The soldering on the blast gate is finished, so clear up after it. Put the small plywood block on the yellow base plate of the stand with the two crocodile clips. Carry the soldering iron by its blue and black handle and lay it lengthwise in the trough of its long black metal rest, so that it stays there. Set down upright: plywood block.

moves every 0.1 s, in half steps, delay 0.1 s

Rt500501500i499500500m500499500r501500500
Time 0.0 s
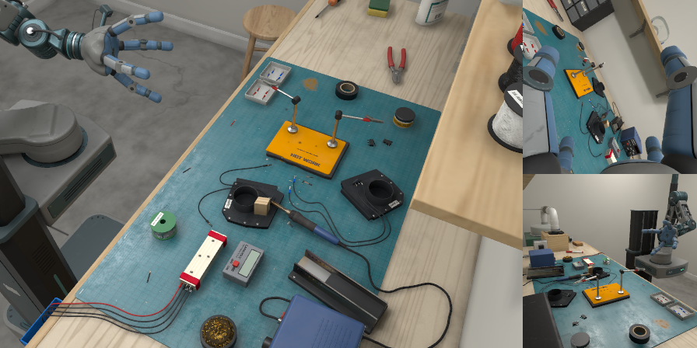C551 R445658466599507486489470405161t500407658i593500658m500593658r407500658e346606456

R513500500506504503500t500512500i488500500m500488500r512500500
R533500503516508509500e489494508
R550500500524512514500t500511499i489500499m500489499r511500499e478490526
R558500498528512514500t500511499i490500499m500490499r510500499e474492544
R562500489531512515500t500512500i489500500m500489500r511500500e477496562
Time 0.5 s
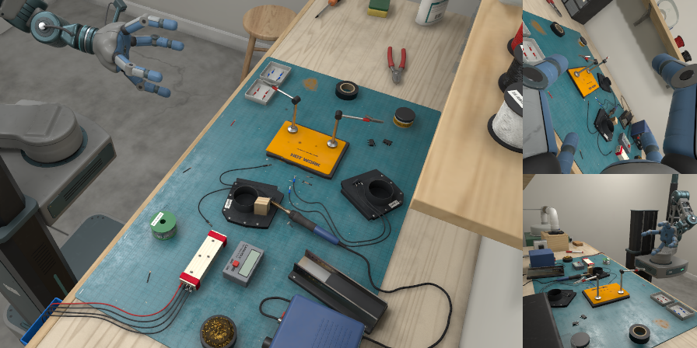C551 R455659466596518480483484403138t500422657i579500657m500579657r421500657e343605462

R562502480532514517500t500513500i488500500m500488500r512500500e488498579
R563504473532514517500t500513500i488500500m500488500r512500500e508500595
R563506466532512517500t500512500i488500500m500488500r512500500e535502599
R563508457532512517500t500512500i488500500m500488500r512500500e563500591
R562512446532512517500t500512500i488500500m500488500r512500500e585500570
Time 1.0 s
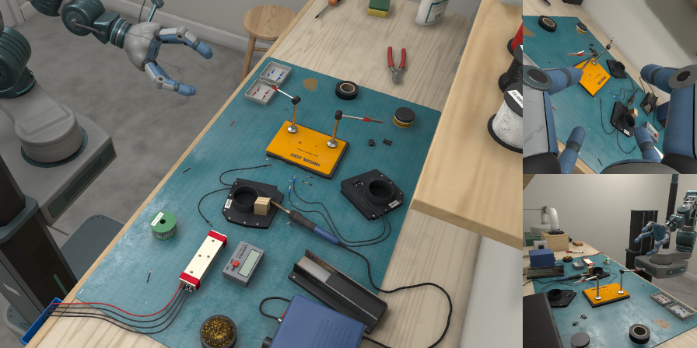C551 R471661457589538475469509405100t500442657i561500658m500561658r439500658e350605486

R562516437532512517500t500511500i488500500m500488500r512500500e602498541
R559518429534512516500t500505500i489500500m500489500r511500500e611498513
R558520418534512516500t500503500i495500500m500495500r505500500e621500496
R557524412532514517500e631502481
R557526408531514515500t500508499i491500498m500491498r509500498e634504466
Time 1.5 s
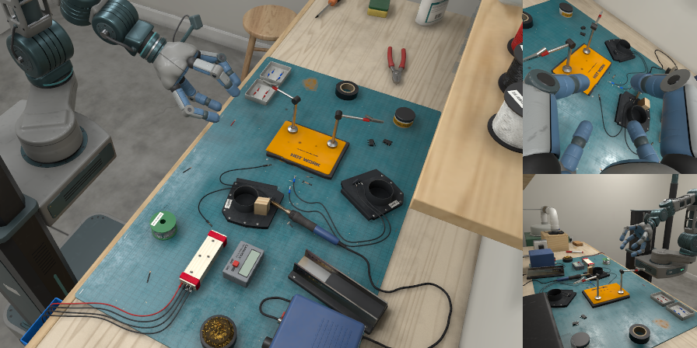C551 R487667438578558478455529416078t500452657i549500658m500549658r451500658e380605490

R555526404530512513500t500501500i498500500m500498500r502500500e631504447
R550526400528512514500t500499500e621508430
R548526399525512514500e606512415
R543526402525510512500
R537524409524510510500
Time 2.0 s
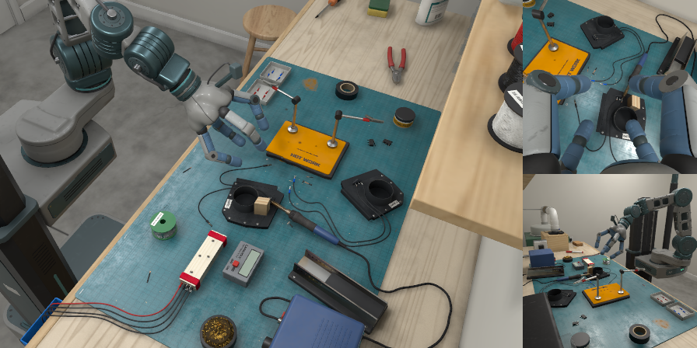C551 R500674412567573486441542431074t500454657i546500658m500546658r454500658e410607471

R530520425518508508500
R520514448512506505500
R510508472
hold
hold
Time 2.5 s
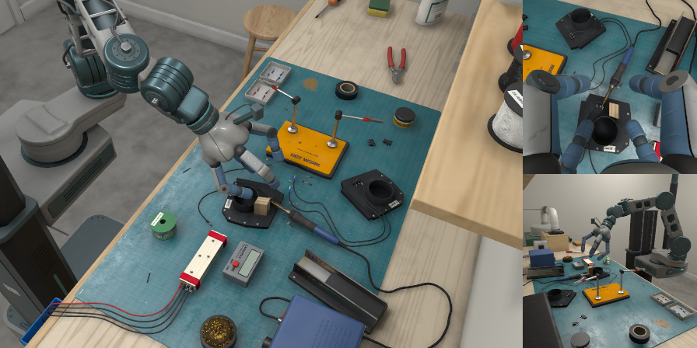C551 R505677400564577491436545438074t500453657i547500658m500546658r453500658e420611458

hold
R502502499t500501500i499500500m500499500r501500500
R505516497t500512500i488500500m500488500r512500500
R511534494500502500500
R516548491t500504500i496500500m500496500r504500500
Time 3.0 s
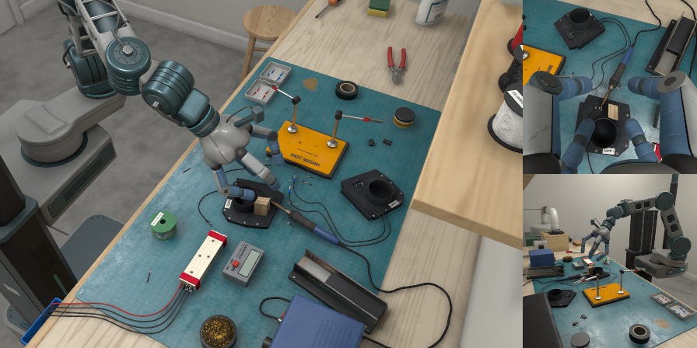C551 R506681400564576490436546438057t500463657i539500658m500538658r461500658e421612457

R515552490500502500500t500504499i492500498m500492498r508500498
R511544492t500503500i497500500m500497500r503500500
R507532496t500506498i490500497m500490497r510500497
R504526500t500511496i483500494m500483494r517500494
R504524500t500502500i496500499m500496499r504500499
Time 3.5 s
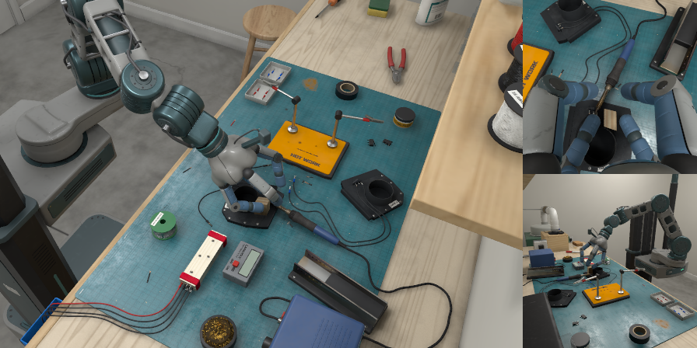C551 R509692398564576490435546439039t500470655i527500655m500527655r473500655e424615453

R502516499t500505499i493500498m500493498r507500498
Rt500494503i510500504m500511504r489500504
Rm500512504r488500504
Rm500513504r487500504
Rm500496501r504500501
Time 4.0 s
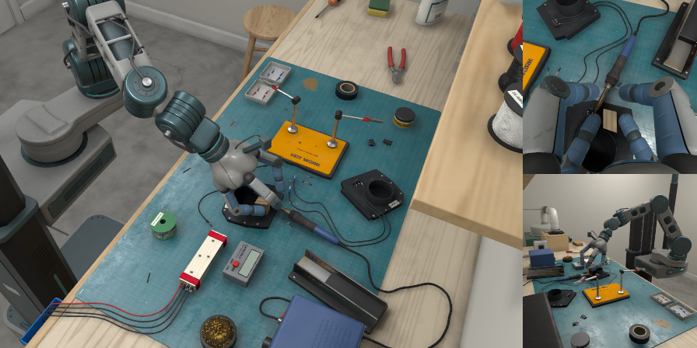C551 R509694398564576490435546439049t500467657i532500657m500535658r465500658e425615452

Rm500496501r504500501
Rm500496501r504500501
Rm500496501r504500501
hold
Rm500496501r504500501
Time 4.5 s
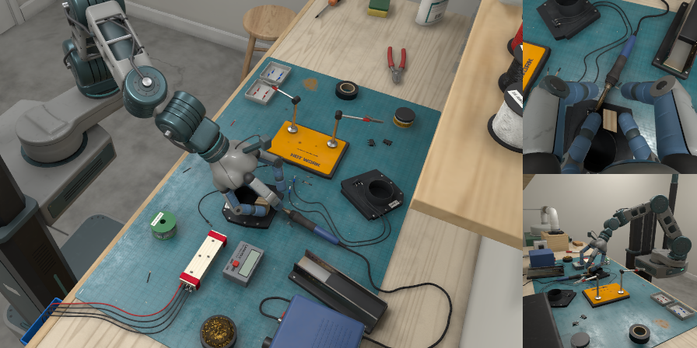C551 R509694398564576490435546439043t500467657i533500657m500529659r471500659e425615452

Rm500496501r504500501
Rm500496500r504500500
Rm500496500r504500500
Rm500496500r504500500
Rm500496500r504500500
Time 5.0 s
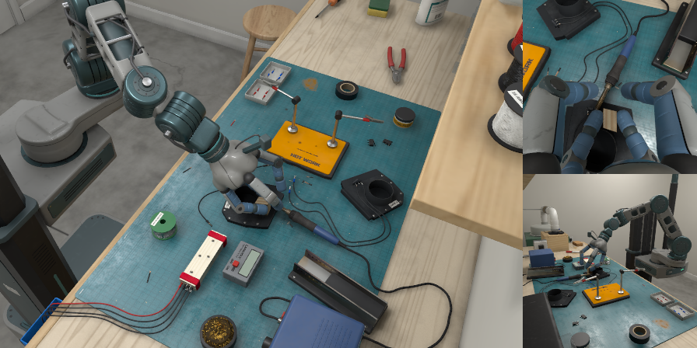C551 R509694398564576490435546439039t500467657i533500657m500525660r475500660e425615452

Rm500496500r504500500
Rm500496500r504500500
R500496500m500496500r504500500
R502486499m500496500r504500500
R502472499m500495500r505500500
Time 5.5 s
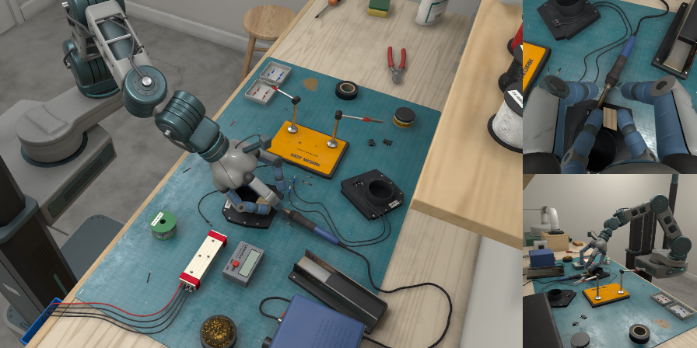C551 R509692398564577490435546439039t500467657i533500657m500524662r476500662e424615453

R502460499
R503452501
R504458500
R503470501
R502484499501500502500
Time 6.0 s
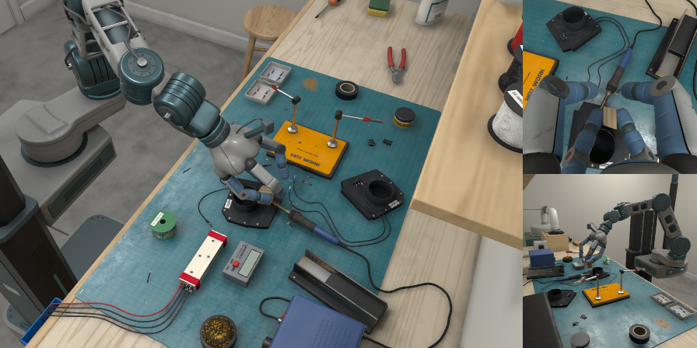C551 R510682398564577490435545439038t500467657i533500657m500524663r476500663e423613455

hold
R500500500
hold
R500500504
R510500519499498498500
R521500539499496498500
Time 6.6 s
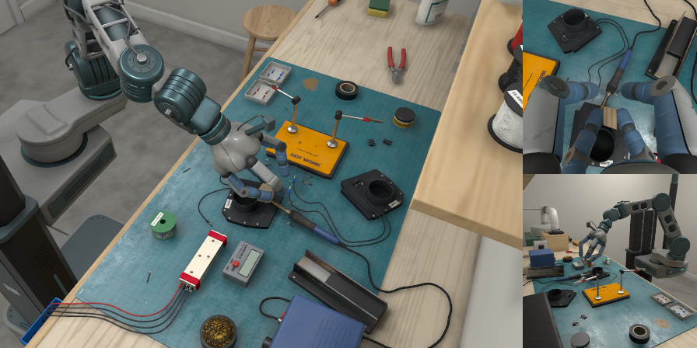C551 R510682398563577490435545439038t500467657i533500657m500524663r476500663e424613455

R532502563499494498500
R542502582500494496500
R545502592500492496500
R547502595498492496500
R549502594498492496500
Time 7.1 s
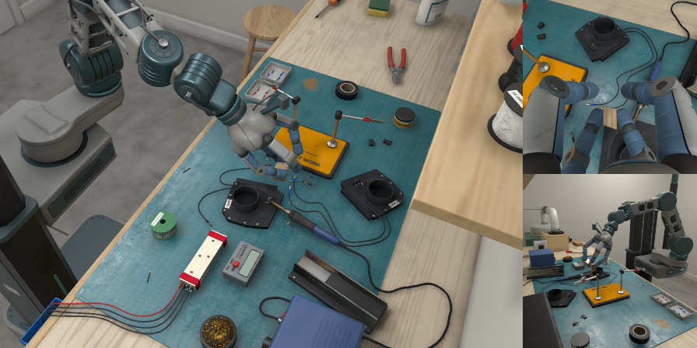C551 R520682418566575494440547435038t500467657i533500657m500524663r476500663e424612464

R546504593500492496500
R538514579500494496500e507510526
R529526557499494498500e509518516
R517534532e510516506
R505536509e510510497
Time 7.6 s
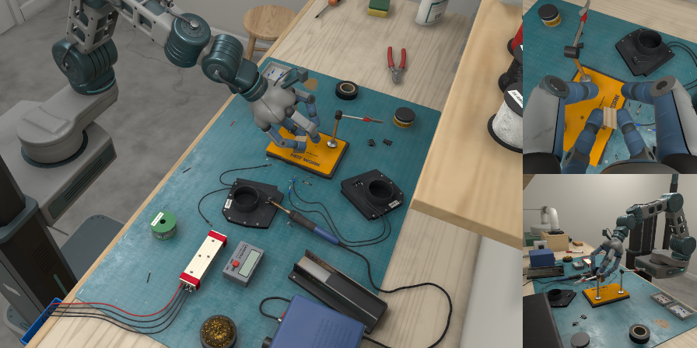C551 R530686438568573497446548431038t500467657i533500657m500524663r476500663e426615470

R500532500e507506496
R500524500e505504497
hold
R499504498
hold
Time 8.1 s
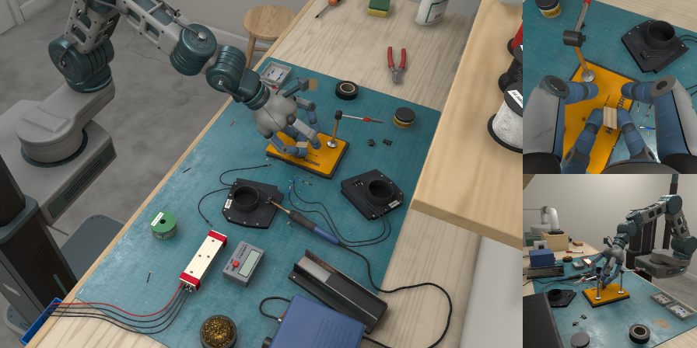C551 R531692438568573497446548431038t500467657i533500657m500524663r476500663e428616469

hold
Rm500497499r503500499
Rm500499500r501500500
Rt500499500i501500500m500501500r499500500
Rt500496500i504500500m500503500r497500500
Rt500494500i506500500m500505499r495500499
Rm500514495r487500495
Rt500501500i499500500m500512495r488500495
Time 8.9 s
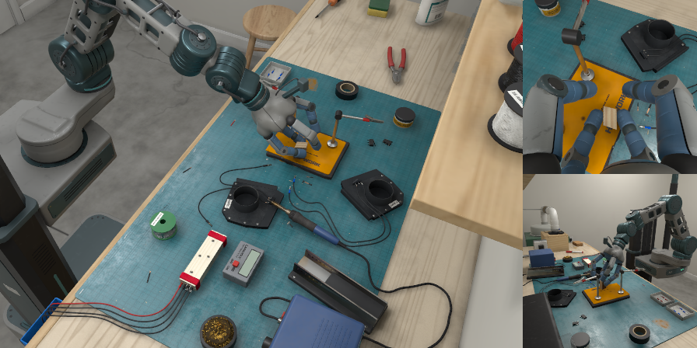C551 R530693438568573497446548431047t500462658i537500657m500528663r472500663e428616469

Rt500505500i496500500m500506496r494500496
R500496500m500500498r500500498
R498480501m500498499
R496464497500502500500m500498499r502500499
R494452481500508500500i499500500
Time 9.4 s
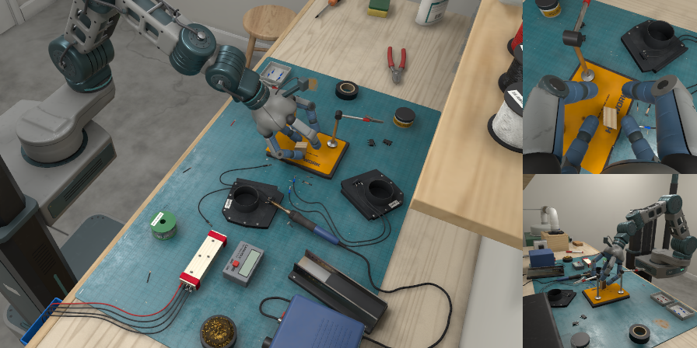C551 R530690438568573497446548431050t500466657i534500657m500535658r465500658e426614469

R493452458500514500500
R498474433500522500500m500499500r501500500
R502500415501528502500
R506512406501532502500
R505512404500532500500
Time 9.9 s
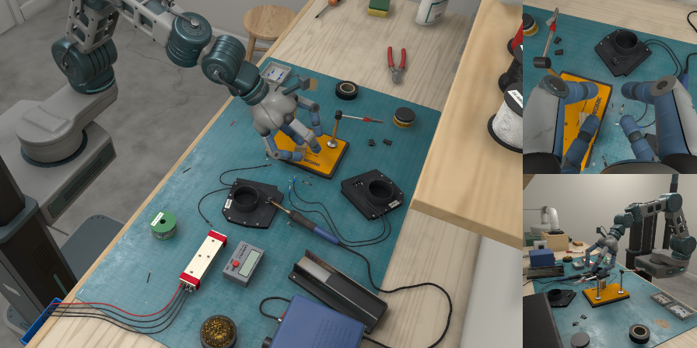C551 R530683422566574485434548442049t500466657i533500657m500534657r466500657e428614466

R504510407500532500500
R504512407500532500500
R504514411500530500500
R504510418500528500500
R502506440500522500500
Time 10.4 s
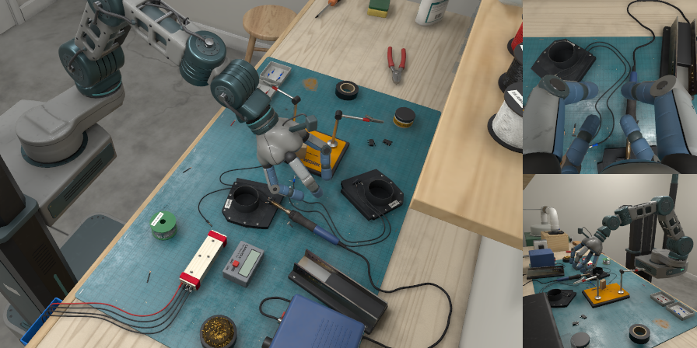C551 R531687397559574468420548464049t500466657i533500657m500534657r466500657e437618458

R501506461500514500500
R501502481
hold
hold
hold
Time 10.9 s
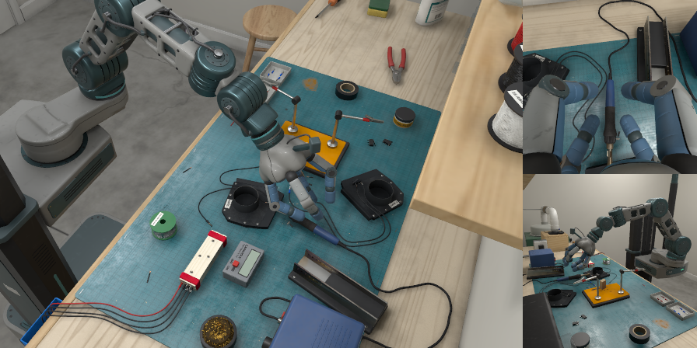C551 R531688389555575463417548471049t500466657i533500657m500534657r466500657e439620456

R500500500500502500500
R500502500
R505514497
R511528492498500501500
R514536488
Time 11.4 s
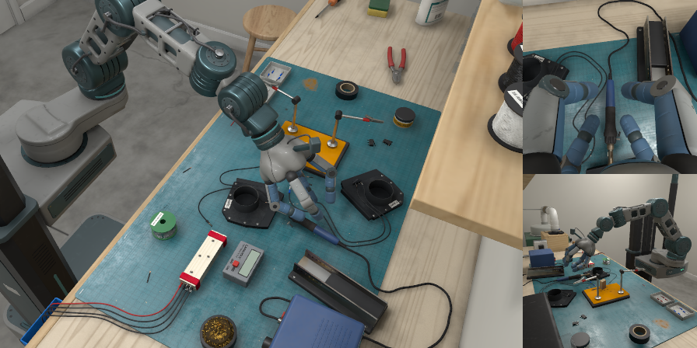C551 R531690389555575462417548472049t500466657i533500657m500534657r466500657e441621455

R513538491
R510532493500500500500
R506528494
R504524498
R502520499
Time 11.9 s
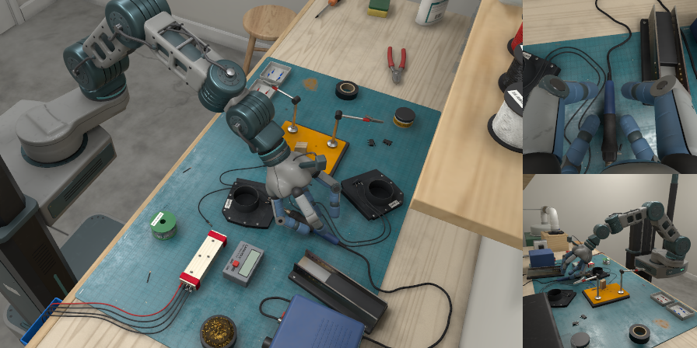C551 R534699387555575462416547472049t500466657i533500657m500534657r466500657e445625452

R502512499
hold
hold
hold
Rm500496501r504500501
hold
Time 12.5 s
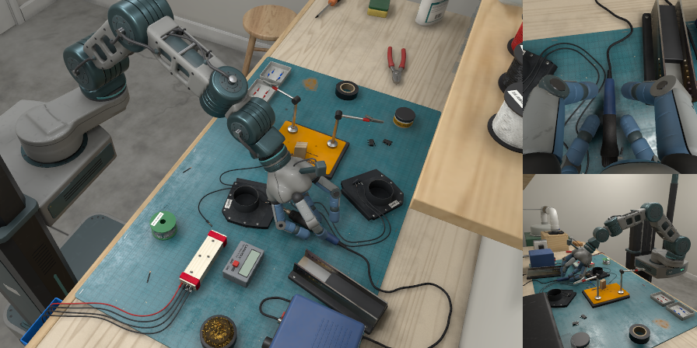C551 R535701387555575462416547472048t500466657i533500657m500533658r467500658e445625452

Rm500496501r504500501
Rm500496501r504500501
Rm500496501r504500501
Rm500496501r504500501
Rm500496501r504500501
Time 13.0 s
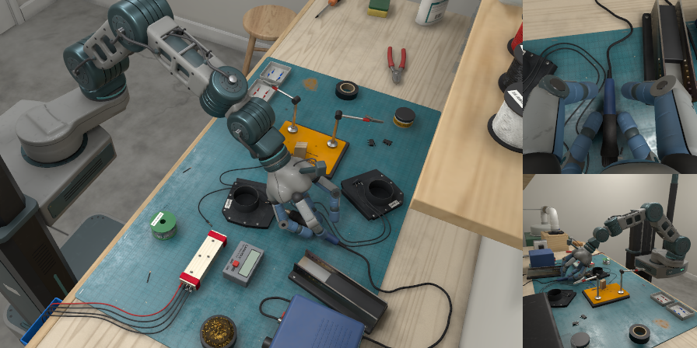C551 R535701387555575462416547472042t500466657i533500657m500527659r473500659e445625452

Rm500496500r504500500
Rm500495500r505500500
hold
Rm500495500r505500500
hold
R500498500m500495500r505500500
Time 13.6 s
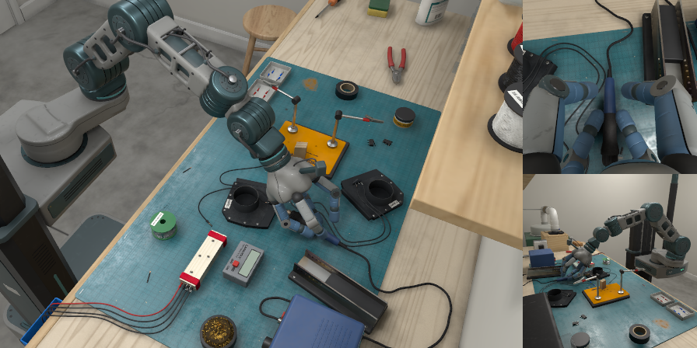C551 R535701387555575462416547472039t500466657i533500657m500524661r476500661e445625452

R502482499
R504462498m500495500r505500500
R505442497
R507432496
R507440496
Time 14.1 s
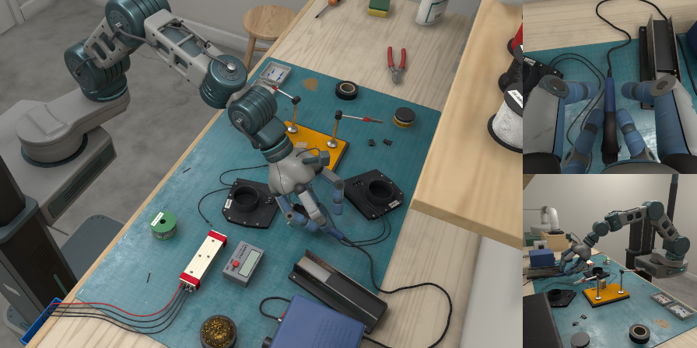C551 R536690386555575462416547472039t500466657i533500657m500524663r476500663e444622452

R505456497
R504476498
hold
hold
hold
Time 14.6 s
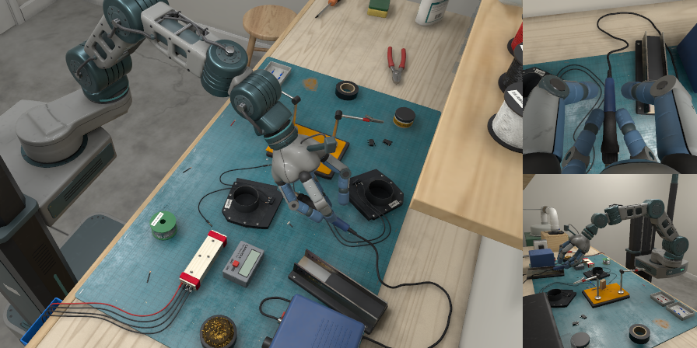C551 R536684385555575462416547472039t500466657i533500657m500524663r476500663e444621452

R505498484
R510498460499502498500
R519498435497502495500
R523496421494502494500e526530452
R526494413494504494500
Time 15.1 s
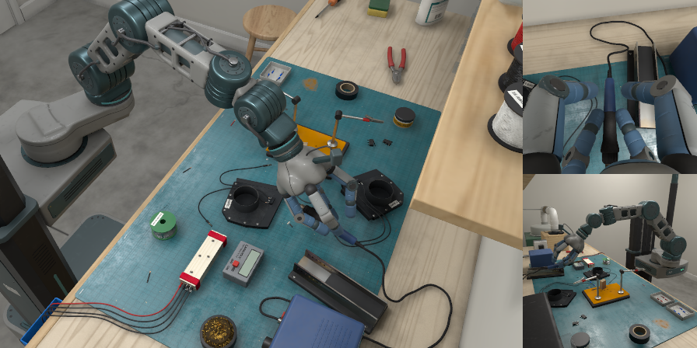C551 R540683373556573460417548472039t500466657i533500657m500524663r476500663e448625445

R525494412496504493500
R527494411495504491500
R524498414495504491500
R519508435494502494500
R514520454495502496500
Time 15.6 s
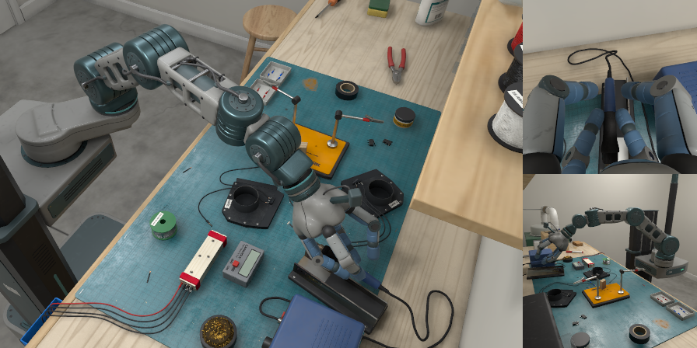C551 R547683351558568455419552473039t500466657i533500657m500524663r476500663e456633429

R506528478
R502530495
R500526500
R498520501
R498512501
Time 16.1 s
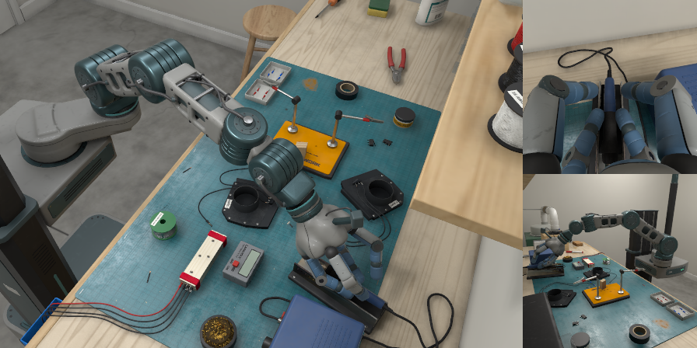C551 R548690348559567454419552473039t500466657i533500657m500524663r476500663e457636427

hold
R501500502
hold
Rm500496499r504500499
R500500500m500499500r501500500
Rt500499500i501500500m500501500r499500500
